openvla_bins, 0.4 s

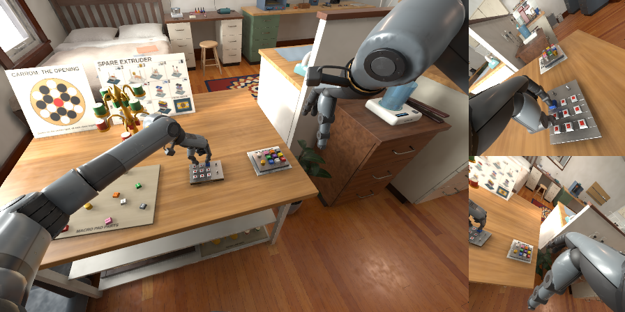R 183 -69 434, 0 70 72, 7 -72 69, 96, tips 17 -13 122, 29 106 124, 6 107 125, -18 107 121. L -130 17 755, 3 70 71, -89 34 -30, 10, tips 17 -28 124, 25 -66 126, 6 -44 75, -13 -40 67. Camera 1405, 0 -69 -72

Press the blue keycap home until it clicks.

128 128 128 128 128 128 255 128 128 128 128 128 128 128 128 128 128 128 128 128 125 125 128 128 128 25 128 128 128 128 129 128 128 128 128 128 128 128
